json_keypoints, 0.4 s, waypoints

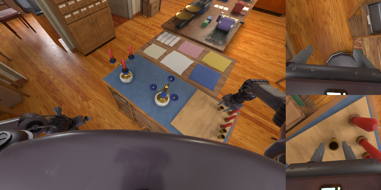R 462 -573 816, 0 0 -100, -88 -48 0, 47. L 233 392 922, 25 18 -95, 57 -82 -1, 110. Base. Camera 119 5 1541, 48 4 -88, 8 -100 0
{"right": {"points": [461.4, -572.5, 935.9, 491.2, -556.3, 815.9, 432.1, -588.9, 815.9]}, "left": {"points": [202.9, 370.4, 1036.6, 270.3, 339.1, 922.1, 195.5, 445.5, 922.9]}, "base": [0.0, 0.0, 0.000]}

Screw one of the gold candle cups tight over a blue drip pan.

{"right": {"points": [460.5, -572.6, 920.1, 480.3, -562.0, 800.2, 441.4, -583.6, 800.1]}, "left": {"points": [203.1, 371.2, 1036.7, 269.7, 338.8, 922.1, 196.0, 445.9, 922.7]}, "base": [0.0, 0.0, 0.001]}
